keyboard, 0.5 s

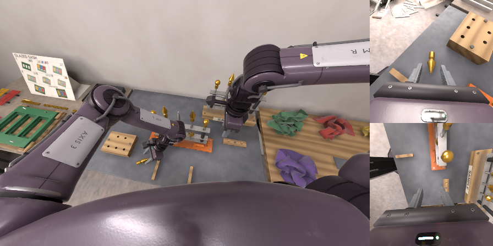R 166 437 258, 0 100 0, 20 0 98, 43. L -214 682 219, -63 74 -22, -33 0 94, 47. Base. Camera 1579, 0 83 55, 100 0 0

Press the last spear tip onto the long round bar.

L> a24 f27 s8
